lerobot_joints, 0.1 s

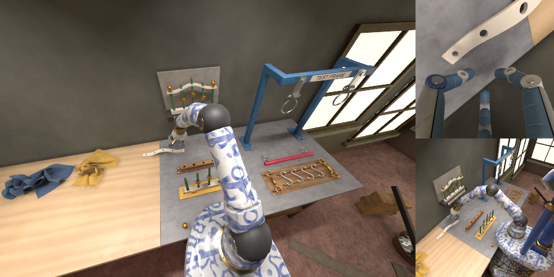R joints -6 46 12 87 -15 24 6, 671 166 58, 40 14 -91, 85 31 42, 39, tips 0 -28 147, 24 14 146, -24 14 146. Torso joints 503. Base. Camera 18 132 728, 67 -17 -72, -24 -97 0
{"j1.pos": -6.3, "j2.pos": 45.5, "j3.pos": 12.0, "j4.pos": 87.2, "j5.pos": -15.1, "j6.pos": 23.6, "j7.pos": 5.6, "grip.pos": 28, "thumb_x.pos": 0.0, "thumb_y.pos": -28.0, "thumb_z.pos": 146.8, "index_x.pos": 23.8, "index_y.pos": 13.6, "index_z.pos": 146.2, "middle_x.pos": -24.0, "middle_y.pos": 14.2, "middle_z.pos": 146.2, "t1.pos": 503.2, "forward.pos": 0.0, "left.pos": 0.0, "turn_left.pos": 0.0}

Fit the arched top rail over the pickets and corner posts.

{"j1.pos": -6.5, "j2.pos": 47.2, "j3.pos": 11.5, "j4.pos": 87.2, "j5.pos": -15.4, "j6.pos": 22.0, "j7.pos": 5.8, "grip.pos": 28, "thumb_x.pos": 0.0, "thumb_y.pos": -27.9, "thumb_z.pos": 146.0, "index_x.pos": 23.9, "index_y.pos": 13.6, "index_z.pos": 146.2, "middle_x.pos": -24.1, "middle_y.pos": 14.3, "middle_z.pos": 146.2, "t1.pos": 503.2, "forward.pos": 0.0, "left.pos": 0.1, "turn_left.pos": 0.0}
